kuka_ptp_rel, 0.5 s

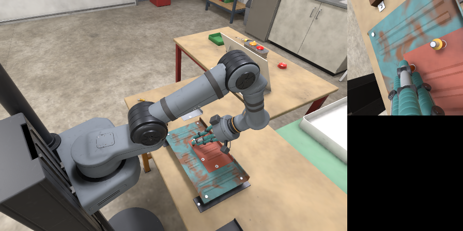R joints 19 5 55 103 6 71 -157, 448 -40 88, -34 56 -75, 94 14 -32, 21. Torso joints 879. Base. Camera 29 -405 802, 44 55 -71, 78 -62 -1

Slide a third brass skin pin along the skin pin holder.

PTP_REL {A1 -1.87, A2 -0.79, A3 -7.71, A4 3.10, A5 -2.18, A6 3.49, A7 8.00}
GRIP(24.0)
